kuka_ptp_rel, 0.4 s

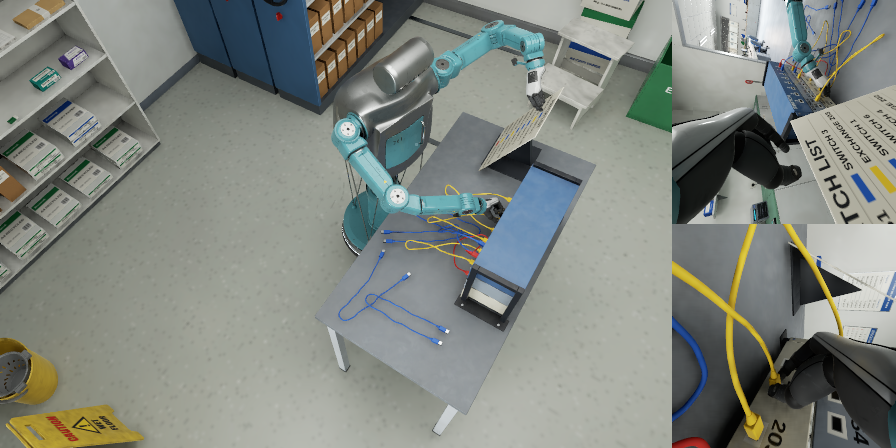R joints 73 5 -90 63 80 -22 -72, 587 121 852, 67 22 -70, -31 95 0, 2, tips 17 33 124, 17 56 126, 6 45 63. L joints 87 94 -48 118 103 -68 -45, 436 406 1182, 50 28 -82, -48 87 0, 14, tips 15 -26 124, 15 -67 126, 7 -44 74. Torso joints 298. Base. Camera 1064 -915 2526, -46 26 -85, 61 79 -9

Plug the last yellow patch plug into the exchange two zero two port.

R: PTP_REL {A1 -0.30, A2 -1.29, A3 1.23, A4 -3.01, A5 3.93, A6 -0.68, A7 -4.97}
R: GRIP(0.0)
R: SET_thumb({thumb_x 1.2, thumb_y -0.1, thumb_z 0.0})
L: PTP_REL {A1 -0.07, A2 -0.19, A3 -0.05, A4 -0.24, A5 -0.09, A6 -0.02, A7 -0.09}
L: GRIP(14.2)
SET_base({forward -0.3, left -0.1, turn_left -0.01})
